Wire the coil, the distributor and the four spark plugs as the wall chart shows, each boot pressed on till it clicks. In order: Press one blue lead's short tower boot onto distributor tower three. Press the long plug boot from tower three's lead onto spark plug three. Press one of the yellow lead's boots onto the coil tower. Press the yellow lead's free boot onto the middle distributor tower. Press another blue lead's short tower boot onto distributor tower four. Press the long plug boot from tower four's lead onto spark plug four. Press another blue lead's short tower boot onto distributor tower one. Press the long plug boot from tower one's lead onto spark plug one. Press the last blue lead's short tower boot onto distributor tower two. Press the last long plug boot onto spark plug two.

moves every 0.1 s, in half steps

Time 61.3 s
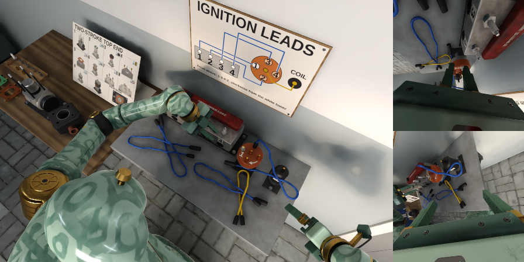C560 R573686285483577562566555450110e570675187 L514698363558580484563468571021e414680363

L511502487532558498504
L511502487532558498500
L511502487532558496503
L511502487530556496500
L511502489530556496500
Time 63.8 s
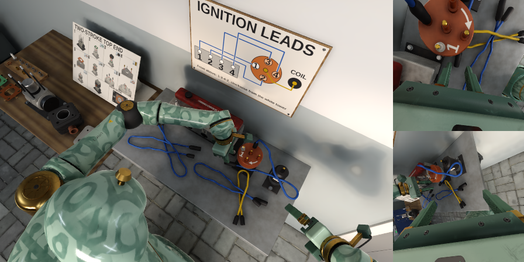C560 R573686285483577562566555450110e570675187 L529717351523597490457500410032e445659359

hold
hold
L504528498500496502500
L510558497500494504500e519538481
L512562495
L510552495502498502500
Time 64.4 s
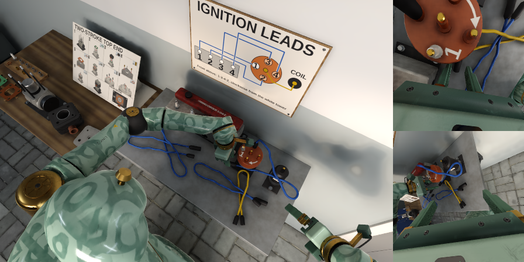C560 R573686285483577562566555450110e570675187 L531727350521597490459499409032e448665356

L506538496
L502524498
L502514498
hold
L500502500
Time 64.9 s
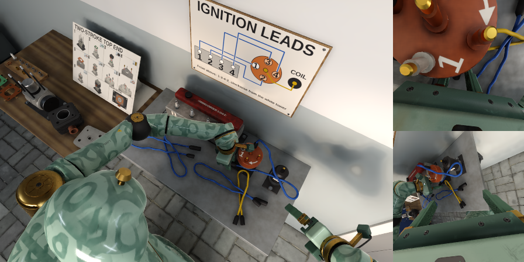C560 R573686285483577562566555450110e570675187 L532733350520598491460500408032e450668353

L498500500500500500468
hold
hold
hold
hold
hold
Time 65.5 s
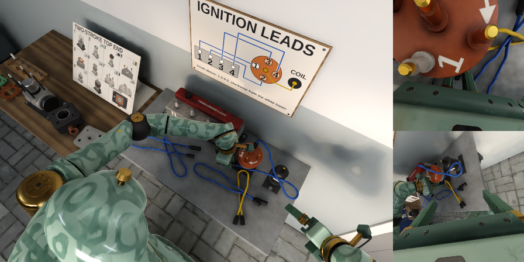C560 R573686285483577562566555450110e570675187 L532733350520598491460500408017e450668354

L480460497499494486500
L458422493498488472500
L438404498495484462500
L431402505491482453500
L436408519492478445500
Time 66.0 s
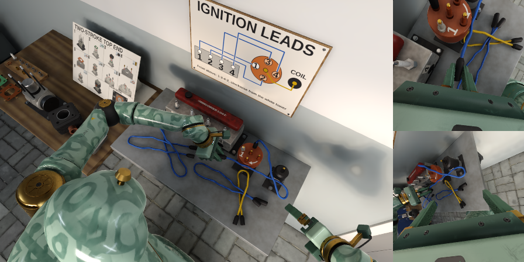C560 R573686285483577562566556450110e570675187 L519712350552585493474508404017e424667366

L445414534492476439500
L455424545491476437500
L462430553493476437500
L465434566493474435500
L468440576493474435500
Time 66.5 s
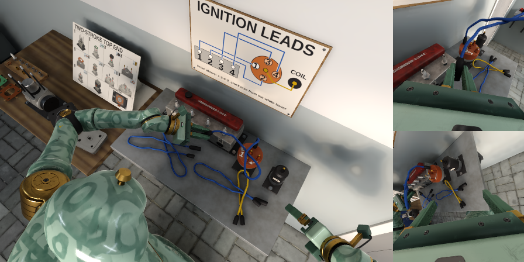C560 R573686285483577562566555450110e570675187 L507693365590543505502507400016e389678363

L475456594495474437500
L486476607496476444500
L512510589497484460500
L534536561498490476500
L530530530
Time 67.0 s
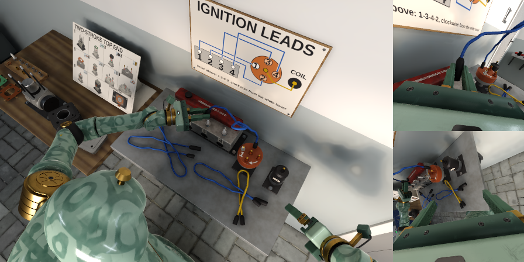C560 R573686285483577562566555450110e570675187 L510693386598508518518500402016e385688357

L509512511
hold
hold
hold
L502498500500498498500
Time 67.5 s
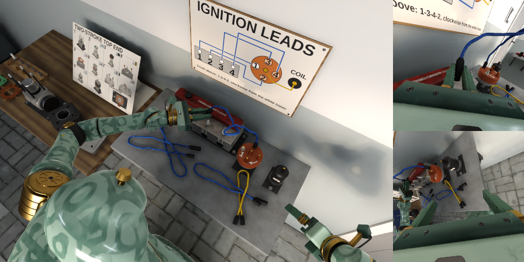C560 R573686285483577562566555450110e570675187 L510694386598507518518500402016e387689357

L500498500
hold
hold
hold
hold
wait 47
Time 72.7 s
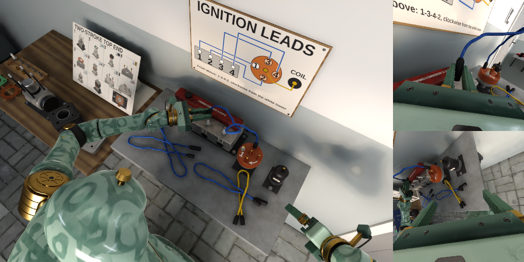C560 R573686285483577562566555450110e570675187 L510694386598507519519500402016e387690356

L498500500500500494500
L498502500501500488500
L498502502501500486500
L498502502503500486500
L498502502503500486500
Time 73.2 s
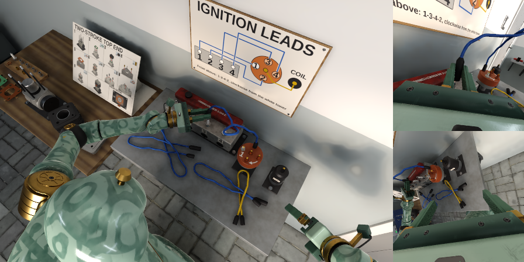C560 R573686285483577562566555450110e570675187 L510694387598497519519500402016e387691356

L500502500501500486500
L500502500501500486500
L498502500503498488500
L498502500503498488500
L498502500501500486500
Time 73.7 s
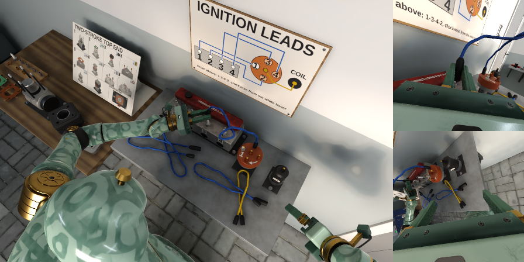C560 R573686285483577562566555450110e570675187 L510695387597485519519500402016e389693355

L498502500501500486500
L498502500503500486500
L498510500
L498516500
L500520498
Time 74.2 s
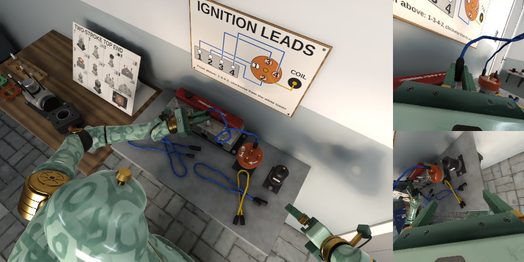C560 R573686285483577562566555450110e570675187 L510698387595476518519500402016e391695354

L500520498
L500522498
L498524498
L496524498
L496526498
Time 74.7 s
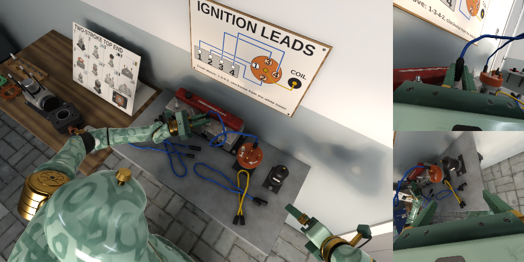C560 R573686285483577562566555450110e570675187 L510703387595476518519500402016e393697353

hold
L496514498498500504510
L496514498498500504505
hold
hold
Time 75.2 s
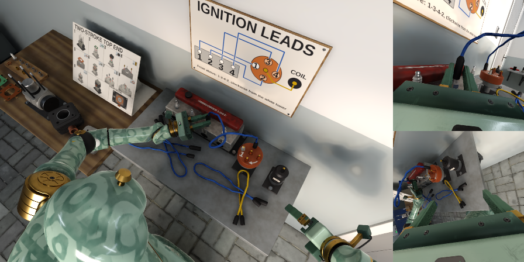C560 R573686285483577562566555450110e570675187 L510704387596477518519501402021e393697353

L496506500
L496496500
L496486500
L498484500
hold
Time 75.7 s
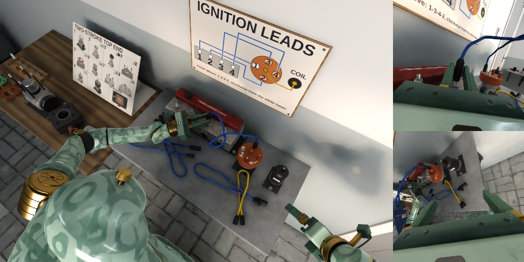C560 R573686285483577562566555450110e570675187 L510703387596477518519500402021e392696353

hold
L500498500500500500479
hold
hold
hold
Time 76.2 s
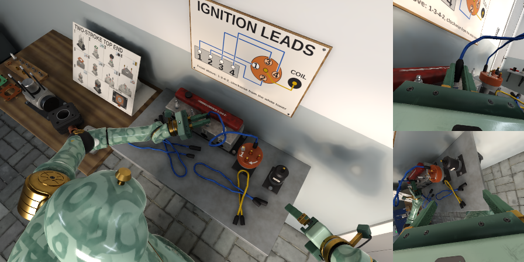C560 R573686285483577562566555450110e570675187 L510702387596477519519500402017e392696354

L500500498
L500508498
L500516498
L500526498
L500532498
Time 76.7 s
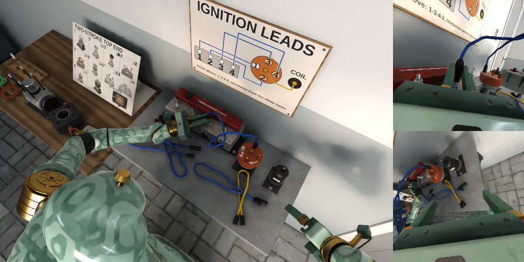C560 R573686285483577562566555450110e570675187 L510703387595475518519501402017e393697353

L500528498
L500520498
L500508498
L500500498
L500498498
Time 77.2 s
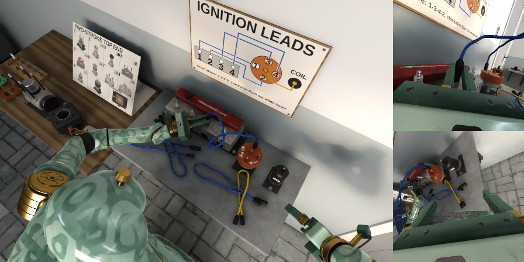C560 R573686285483577562566555450110e570675187 L510704387596477519519501402017e392697353

L500496498498502498500
hold
hold
hold
hold
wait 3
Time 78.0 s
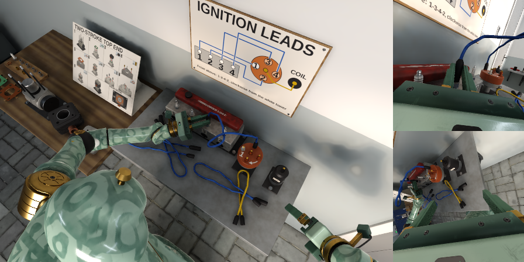C560 R573686285483577562566555450110e570675187 L510704387596477519519500402017e392697353

L500476498500494498500
L500456500500488498500
L500440502500482496500
L502446502500478496500
L504464498500474498500
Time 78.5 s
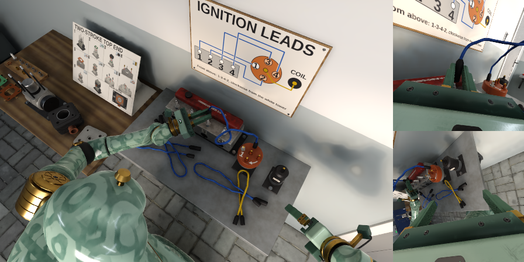C560 R573686285483577562566555450110e570675187 L511693387592476532533500406017e392704346

L498476502500472500500
L490492503500480500500
L492500503
hold
hold
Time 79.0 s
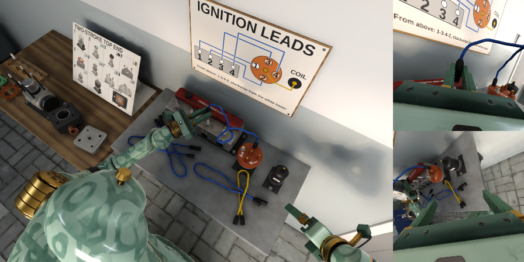C560 R573686286483577562566555450110e570675187 L510691387588476542543500410017e401719327

hold
hold
hold
hold
hold
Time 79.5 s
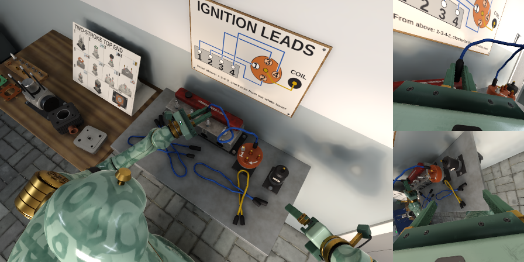C560 R573686285483577562566555450110e570675187 L510691387588476542543500410017e401719327

hold
L498500502
hold
hold
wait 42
L500504496
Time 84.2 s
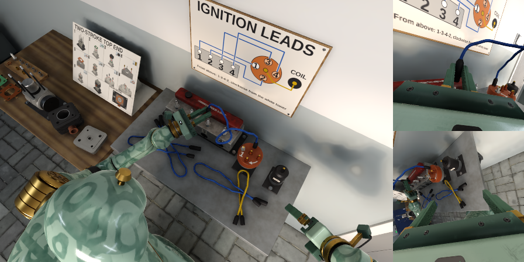C560 R573686285483577562566555450110e570675187 L510691387588476542543500410017e400719328

L500510494
L500512496500500498500
L498514498
L498518500
L500520500
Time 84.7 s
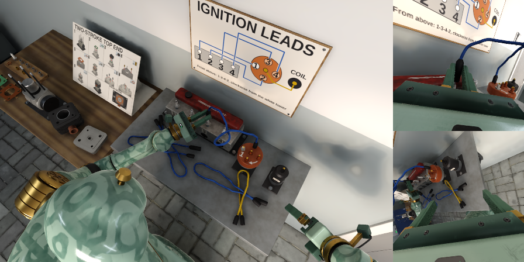C560 R573686285483577562566555450110e570675187 L510695387587475542543500410017e398717330

L500520498
L498520500
L498520500
L500524498500500500500
L500524498
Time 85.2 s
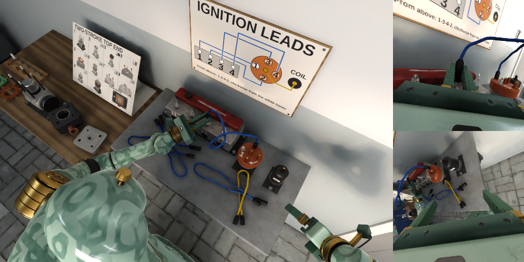C560 R573686285483577562566555450110e570675187 L510701387587474542544501410017e396715334

L498526496
L498518496
L500516496498500502510
L500514496496502504505
hold
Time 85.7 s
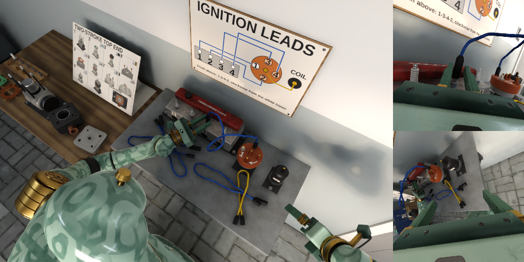C560 R573687285483577562566555450110e570675187 L510704386587474542544500410022e395714335

L498498500
L498498500
L500490500
L500484500
L500488500
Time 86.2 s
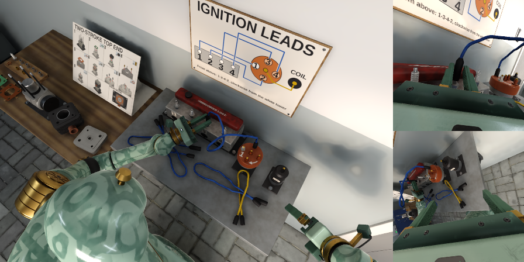C560 R573686285483577562566555450110e570675187 L510703387587475542543500410022e395714335

hold
hold
L500498500500498500478
hold
hold
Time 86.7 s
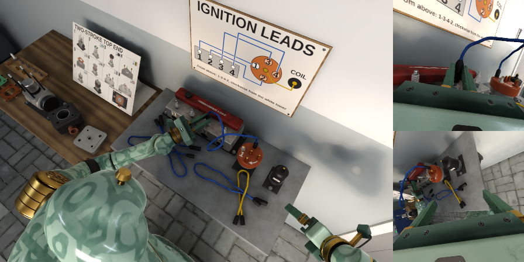C560 R573686285483577562566555450110e570675187 L510702387587475543544500410017e396715334

hold
L500500498
L500506498e500500502
L500514496e498498504
L500522496e498498504
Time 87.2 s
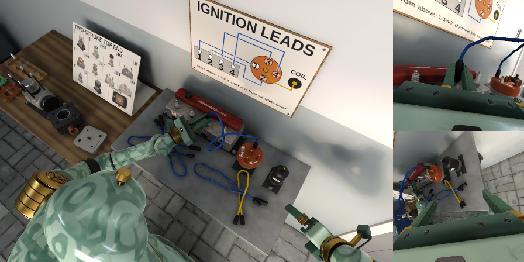C560 R573686285483577562566555450110e570675187 L510702387587474543544501410017e396715334

L500528498498502502500e498498502
L500528498
L500516496
L500502496
L500492496
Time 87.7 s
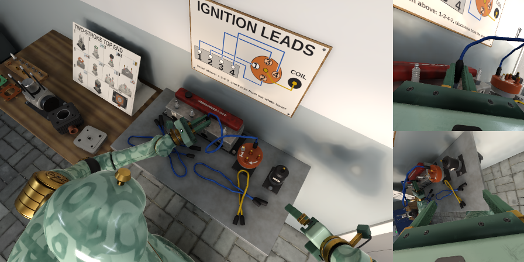C560 R573686285483577562566555450110e570675187 L510704387587474542544501410017e396715334

L500490496
hold
hold
L498498498500500500500
hold
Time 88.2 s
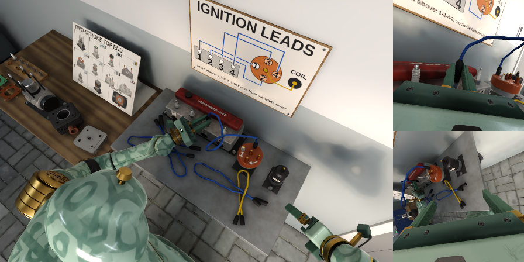C560 R573686286483577562566555450110e570675187 L510704387587476543544501410017e396715334

hold
hold
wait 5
R484488503494496506469 L498498500500500500510
R471478506487492513500e527436514
R468472506485492515500
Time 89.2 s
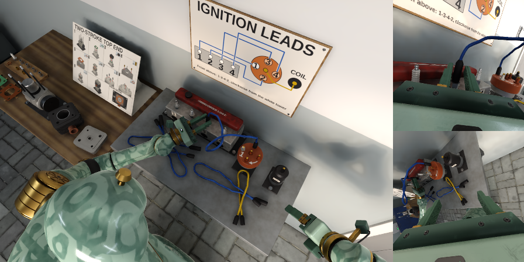C560 R570684286477579557565556449079e573668189 L510704387587476543544501410027e396715334

R468472504485492517500e522442522 L500500500
R466472506483490515483e523482542 L490498495496500500500
R457468509481488511500e525520572 L471494488488502503500
R449464512481484509500e524532588 L457490481482502505503
R445464512479482507489e521520594 L449484478479502507504
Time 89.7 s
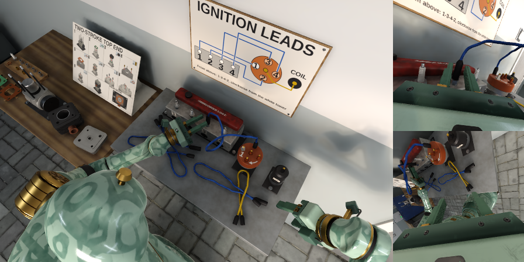C560 R559676289463584540565554447062e579665203 L504703385588481543543494410029e392719326

R439484514474478498500 L439474482473502510500e518544393
R431506515469472492500 L427466487463500513500e516530413
R427528517467470486500 L416458492455498517500
R429556517468470478500 L412442496449494518500
R439582514470474472500 L412434498445492518503
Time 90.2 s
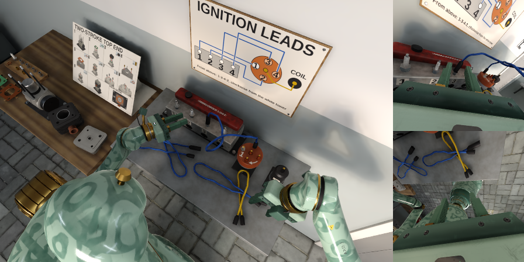C560 R541681293467594504582531452051e582664231 L484693381588510546546469417031e393725309

R451594510472478472500 L410436499443488518500
R460600505478482472500 L408450497442484520500
R468604500486488477500 L408468497442482522500e415424600
R476602496491492483500e486530523 L404484495442478522500e389404586
R486596493495496490500 L402502495444476522500e400410557
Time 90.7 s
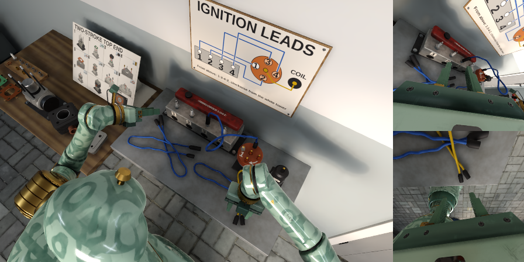C560 R530709294491598482593502462051e578669247 L458682380575550543566442452034e374709332

R493570491 L404516495446472522500e415420532
R498532496 L404520495448470524500e420418518
R500506498 L420516494460474521500e441434510
L458508497479486511500
L490502501494496504500
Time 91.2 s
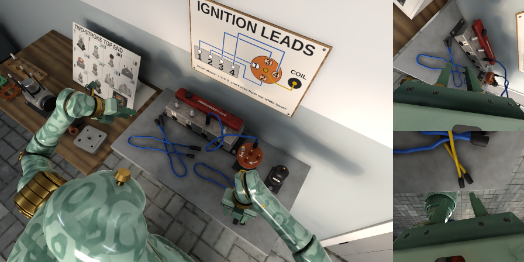C560 R529718293492598481593500463051e577673246 L437686378556576533582444491034e358693336

hold
hold
L500498500
R498502500
R496526496
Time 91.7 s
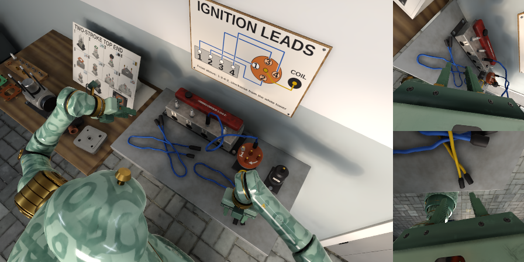C560 R529719294492598482593500463051e577673246 L437686379555577533583445491034e357692337

R495550492
R495558492498500500500
R496556494
R498546496
R500532498
